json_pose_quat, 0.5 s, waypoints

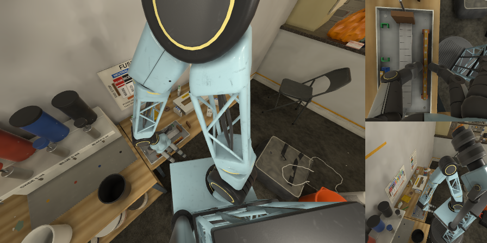R 315 232 46, 17 -35 -92, -86 -51 3, 14, tips 0 -21 175, 30 123 158, 0 16 177, -30 124 157. Camera 10 194 756, 55 -8 -83, -15 -99 0
{"arm": {"position": [0.315, 0.232, 0.046], "rotation": [0.111, 0.853, -0.482, 0.164], "gripper": 0.014, "thumb": [0.000, -0.021, 0.175], "index": [0.030, 0.123, 0.158], "middle": [0.000, 0.016, 0.177], "ring": [-0.030, 0.124, 0.157]}}

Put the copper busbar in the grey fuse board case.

{"arm": {"position": [0.317, 0.230, 0.054], "rotation": [0.042, 0.873, -0.486, 0.032], "gripper": 0.016, "thumb": [0.000, -0.021, 0.176], "index": [0.030, 0.125, 0.157], "middle": [0.000, 0.019, 0.178]}}
